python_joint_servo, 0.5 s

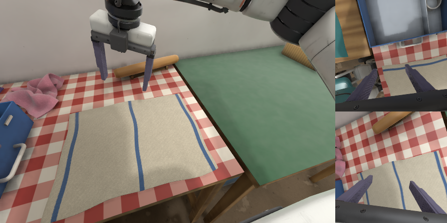R joints 109 19 -91 80 -80 85 -91, 544 -30 145, 21 16 -96, -43 -87 -24, 111. L joints 132 57 -102 120 121 -99 -32, 339 232 162, 0 0 -100, 99 -11 0, 84. Torso joints 200. Base. Head -19 45. Camera 147 -27 391, 67 -23 -71, -33 -95 0
right.servo_j([1.909, 0.329, -1.580, 1.389, -1.388, 1.481, -1.594])
right.gripper.move(0.111)
left.servo_j([2.297, 0.986, -1.776, 2.100, 2.113, -1.725, -0.562])
left.gripper.move(0.084)
torso.move(0.200)
base.move(0.000, 0.000, 0.000)
head.move(-0.332, 0.784)

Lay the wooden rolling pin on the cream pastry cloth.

right.servo_j([1.856, 0.450, -1.612, 1.375, -1.535, 1.301, -1.396])
right.gripper.move(0.104)
left.servo_j([2.296, 0.947, -1.762, 2.110, 2.132, -1.705, -0.509])
left.gripper.move(0.066)
